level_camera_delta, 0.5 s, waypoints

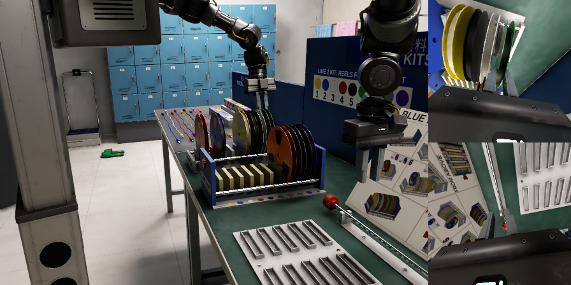R 316 272 651, 0 100 0, -97 0 -25, 22. L 174 239 1218, 9 94 -33, 97 0 26, 14. Base. Camera 413, -1 28 96, 100 3 0

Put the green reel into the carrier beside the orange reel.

R500500500 L510323437500500500496 B500500500
